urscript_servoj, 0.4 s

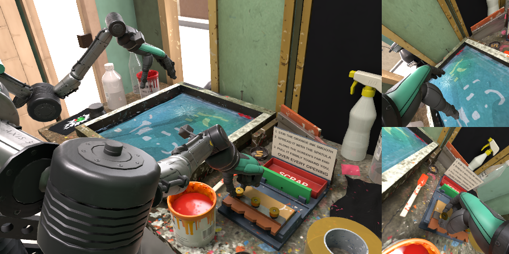R joints 73 70 -94 105 43 -41 55, 513 -301 77, -1 0 -100, 100 5 -1, 7, tips 16 31 124, 16 62 125, 7 44 63, -10 42 57, -22 41 52. L joints 38 7 -18 107 5 -99 20, 555 125 235, 0 0 -100, -100 0 0, 96, tips 15 12 123, 21 -106 124, 4 -106 125, -13 -107 122, -28 -104 102. Torso joints 260. Base. Camera 118 -705 597, 48 72 -51, 81 -58 -7
servoj([1.2789, 1.2149, -1.6450, 1.8271, 0.7551, -0.7191, 0.9583]) # right
rq_move(236) # right
set_thumb([0.016, 0.031, 0.124]) # right
set_index([0.016, 0.062, 0.125]) # right
set_middle([0.007, 0.044, 0.063]) # right
set_ring([-0.010, 0.042, 0.057]) # right
set_little([-0.022, 0.041, 0.052]) # right
servoj([0.6571, 0.1253, -0.3183, 1.8602, 0.0896, -1.7293, 0.3447]) # left
rq_move(0) # left
set_thumb([0.015, 0.012, 0.123]) # left
set_index([0.021, -0.106, 0.124]) # left
set_middle([0.004, -0.106, 0.125]) # left
set_ring([-0.013, -0.107, 0.122]) # left
set_little([-0.028, -0.104, 0.102]) # left
set_torso([0.260])
set_base([0.000, 0.000, 0.0000])

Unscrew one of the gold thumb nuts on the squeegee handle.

servoj([1.3666, 1.2185, -1.7286, 1.6639, 1.5203, -0.4975, -0.1426]) # right
rq_move(255) # right
set_thumb([0.016, 0.048, 0.118]) # right
set_index([0.018, 0.049, 0.121]) # right
set_middle([0.007, 0.045, 0.063]) # right
set_ring([-0.011, 0.043, 0.056]) # right
set_little([-0.021, 0.041, 0.051]) # right
servoj([0.6557, 0.1256, -0.3194, 1.8574, 0.0888, -1.7262, 0.3450]) # left
set_base([0.000, 0.000, -0.0003])
